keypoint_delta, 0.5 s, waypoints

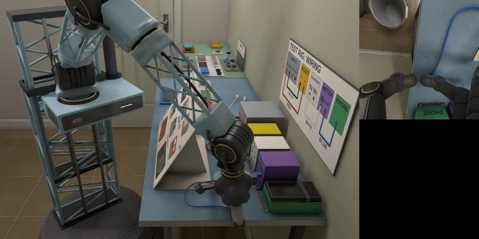R 158 670 635, 11 98 13, -11 -12 99, 5, tips 0 -16 157, 30 121 161, 0 12 159, -30 124 158. Base. Camera 683, 0 49 87, 100 -1 0

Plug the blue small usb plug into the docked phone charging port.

R497507525501500496500499504t500500501i500505496m500503503r500501499 B500500500
